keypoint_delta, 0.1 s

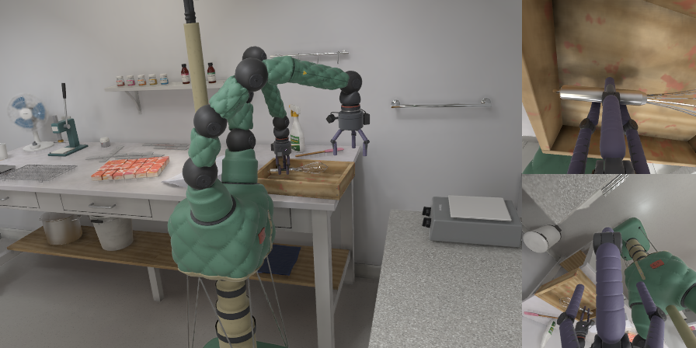R 275 481 1486, 0 100 0, -33 0 -94, 102. L 52 725 2042, -1 100 0, 95 1 30, 30. Camera 1677, -3 34 94, 100 8 0

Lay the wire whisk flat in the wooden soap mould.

R500500500500500499500500499 L500500497473499491531500510
